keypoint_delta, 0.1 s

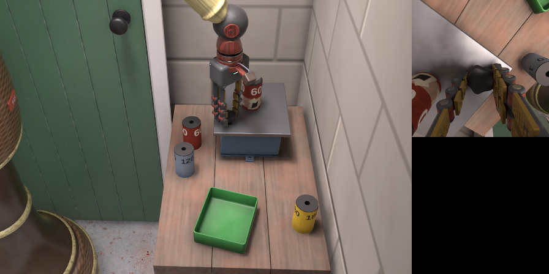R 50 818 947, 0 100 0, -81 0 -59, 38. Camera 976, -1 69 72, 100 1 0

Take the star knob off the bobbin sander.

R499503500492499494510499506
